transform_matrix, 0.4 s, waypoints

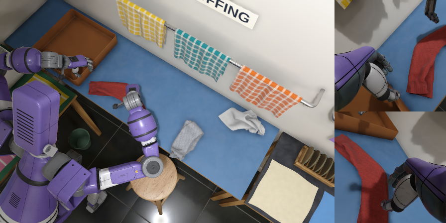R 570 -105 865, 0 0 -100, 74 67 0, 40, tips 15 19 124, 21 74 126, 4 74 125, -12 75 122. L 534 167 906, 1 0 -100, -94 33 -1, 49, tips 15 -15 125, 21 -79 125, 4 -78 125, -12 -78 122. Base. Camera 210 -554 2126, 30 19 -93, 57 -82 1
right matrix: -0.671 0.741 0.003 0.570 0.741 0.671 -0.002 -0.105 -0.004 0.001 -1.000 0.865; gripper: 0.040; thumb: 0.015 0.019 0.124; index: 0.021 0.074 0.126; middle: 0.004 0.074 0.125; ring: -0.012 0.075 0.122
left matrix: -0.334 -0.943 0.007 0.534 -0.943 0.334 0.004 0.167 -0.005 -0.005 -1.000 0.906; gripper: 0.049; thumb: 0.015 -0.015 0.125; index: 0.021 -0.079 0.125; middle: 0.004 -0.078 0.125; ring: -0.012 -0.078 0.122
base: 0.000 0.000 0.000

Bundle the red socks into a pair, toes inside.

right matrix: -0.942 0.335 0.000 0.581 0.335 0.942 0.000 -0.072 0.000 0.000 -1.000 0.850; index: 0.021 0.075 0.125; ring: -0.012 0.074 0.122
left matrix: -0.615 -0.789 0.002 0.530 -0.789 0.615 0.000 0.186 -0.001 -0.002 -1.000 0.923; gripper: 0.048; thumb: 0.014 -0.015 0.125; index: 0.021 -0.078 0.125; ring: -0.012 -0.079 0.122
